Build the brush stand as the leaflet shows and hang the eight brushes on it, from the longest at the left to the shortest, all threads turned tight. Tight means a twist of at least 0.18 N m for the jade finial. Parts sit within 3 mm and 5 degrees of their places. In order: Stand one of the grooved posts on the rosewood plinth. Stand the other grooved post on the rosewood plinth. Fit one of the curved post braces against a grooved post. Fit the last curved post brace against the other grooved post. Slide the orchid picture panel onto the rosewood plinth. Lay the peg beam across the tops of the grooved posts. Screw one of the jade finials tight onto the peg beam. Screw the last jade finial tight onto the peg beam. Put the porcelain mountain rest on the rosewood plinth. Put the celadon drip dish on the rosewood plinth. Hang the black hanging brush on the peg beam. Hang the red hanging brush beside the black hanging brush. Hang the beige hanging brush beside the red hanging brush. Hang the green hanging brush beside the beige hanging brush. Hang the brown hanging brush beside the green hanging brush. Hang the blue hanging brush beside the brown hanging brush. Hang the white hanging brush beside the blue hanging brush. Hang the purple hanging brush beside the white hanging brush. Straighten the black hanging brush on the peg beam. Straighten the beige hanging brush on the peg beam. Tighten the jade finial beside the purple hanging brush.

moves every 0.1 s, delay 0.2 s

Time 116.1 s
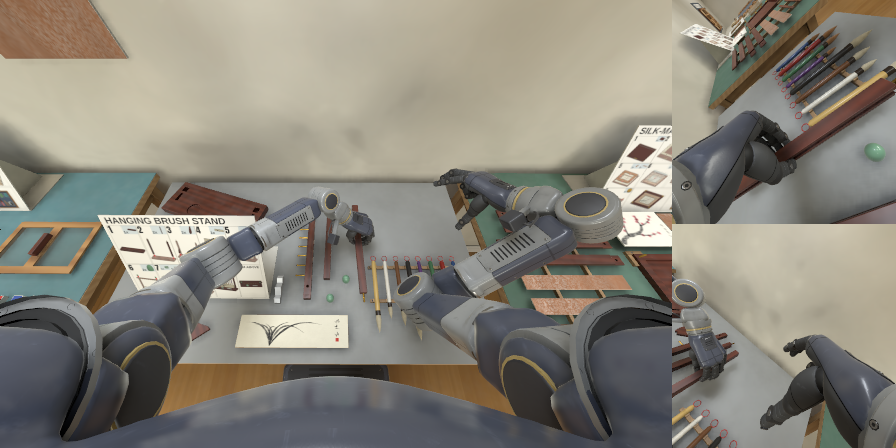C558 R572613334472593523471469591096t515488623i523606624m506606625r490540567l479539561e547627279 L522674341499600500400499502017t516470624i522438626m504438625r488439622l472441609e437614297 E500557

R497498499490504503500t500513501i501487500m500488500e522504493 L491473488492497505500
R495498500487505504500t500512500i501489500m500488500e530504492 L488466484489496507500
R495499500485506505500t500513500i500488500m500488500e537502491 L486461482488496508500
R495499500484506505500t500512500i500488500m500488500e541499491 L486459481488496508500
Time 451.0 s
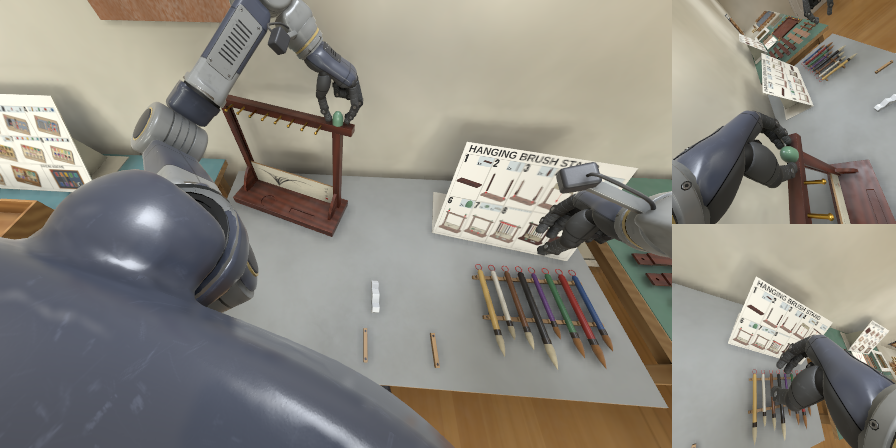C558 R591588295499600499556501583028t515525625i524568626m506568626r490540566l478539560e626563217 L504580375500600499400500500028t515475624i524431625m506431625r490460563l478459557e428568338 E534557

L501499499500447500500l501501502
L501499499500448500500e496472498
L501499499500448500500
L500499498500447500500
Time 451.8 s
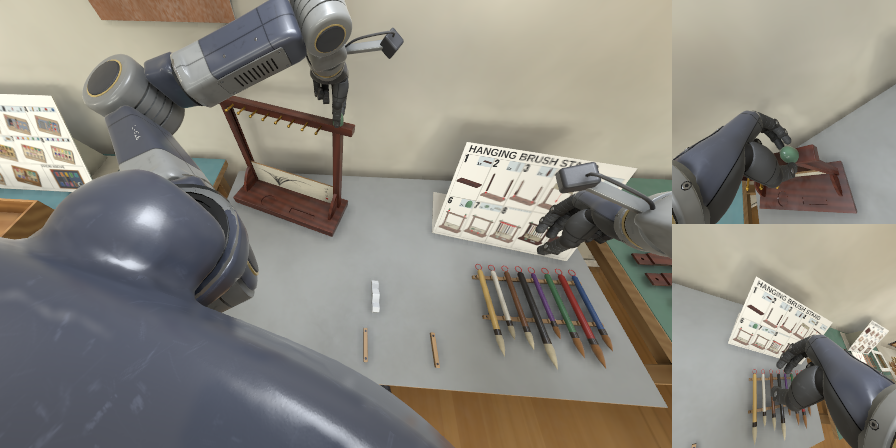C558 R591588295499600499556501583028t515525625i524568626m506568626r490540566l478539560e626563218 L504580375501600499512499401028t515475624i524431625m507431625r490460566l479461559e431550339 E534557

L499500498t500495500i500504500m500505500
L498499498500499500500t500500499i500504500m499500500
Li500504500m500499500
L500500499t501491498i500502500m500504499
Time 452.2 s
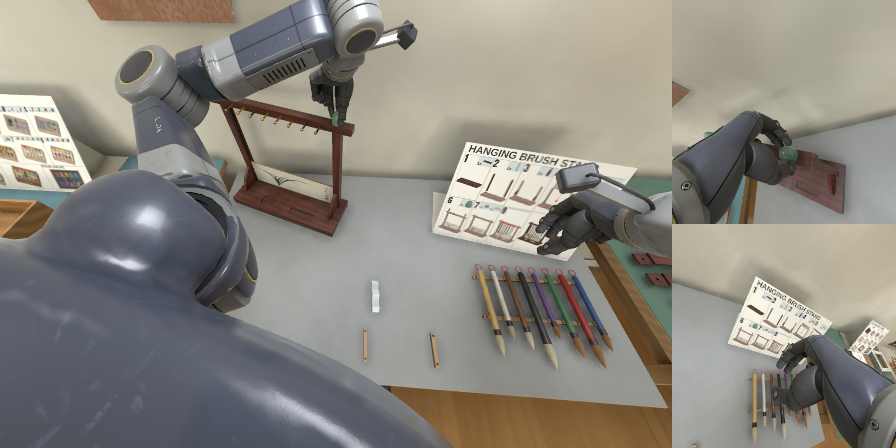C558 R591588295499600500556501583028t515525625i524568626m506568626r490540566l478539560e626563218 L504580375500600500527500404022t515472625i524435625m507435625r490460566l479461559e435550341 E534557

Lt502478494i499506498m500510497r500500497l500500498
Li499507497
L499500499500512500500t502478493i498510497m499511496r500500497l501500497e489500495
L499500499500531500500t502478492i498511496m499512495r500500497e471501486
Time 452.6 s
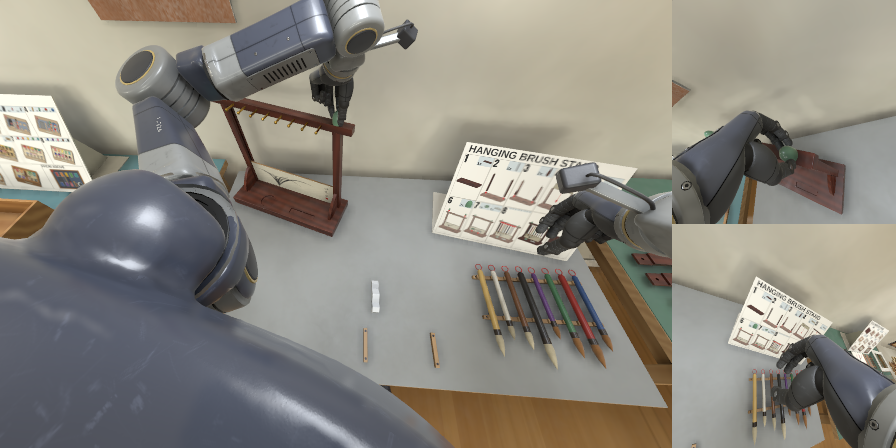C558 R591588295499600500556501583028t515525625i524568626m506568626r490540566l478539560e626563218 L504580375500600500528500404018t515469624i524436625m506435625r490460564l479461558e436550341 E534557

L499500499500543500500t502476491i498512496m499513494r500500497l501500498
L499500499500546500500t502473489i498514495m500514493r500500497l500500498e469522484
L499500499500546499500t502470488i498515495m500515493r500500497l500500498
L500500500500546499500t503469486i498515494m500516493l500500498
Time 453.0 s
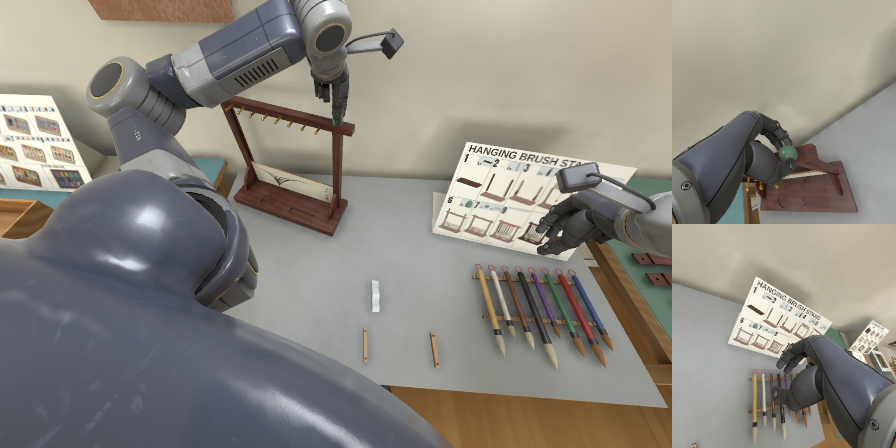C558 R591587295499600500556501583028t515525625i524568626m506568626r490540566l478539560e626563218 L504580375500600499481499402017t516469624i524436625m505436625r491460561l480461555e426552337 E534557

L500500500500538499500r500499498l500499498e491522494
L500500499501526499500l500499498
L500499498501519499500
L500500499500516500500t501474490i497513496m500515494r499499498l500499499
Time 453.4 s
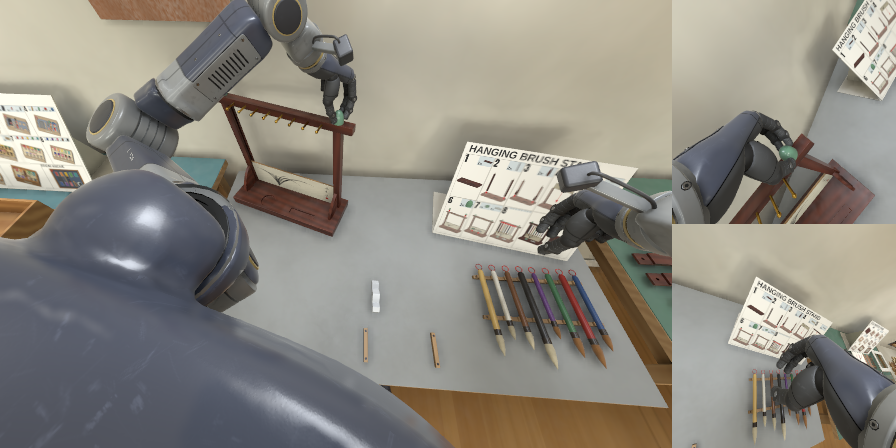C558 R592587295499600499556501583028t515525625i524568626m506568626r490540566l478539560e626563218 L504580375500600499428499430016t516468624i525437625m506436625r491459558l479460553e419562333 E534557

L500500499500516500500t501477491i497511496m500513494l500499499
L500500499500516500500t501479493i497510497m500512495r499499499
L500500499500516500500t501476491i498512496m500514494r500498499
L500500499500516500500t501477491i498511496m500513494e506502504
